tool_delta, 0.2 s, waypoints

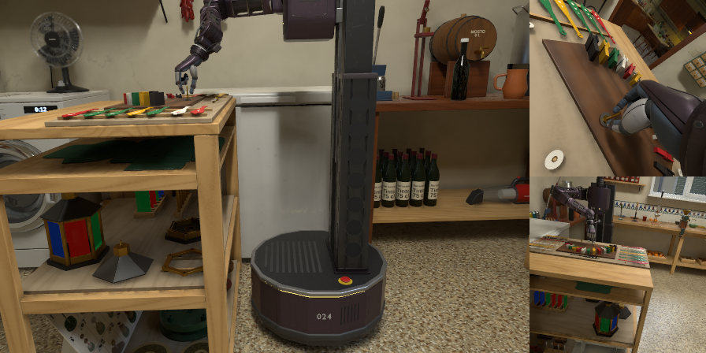R -258 59 1297, 0 100 -1, -90 0 -44, 6, tips 12 26 105, 13 53 106, 5 37 63, -8 33 56, -18 33 50. Base. Camera 944, -1 27 96, 100 2 0

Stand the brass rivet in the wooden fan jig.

R500500500499499500499t500499500i500500500m500500500r500500500l500500500
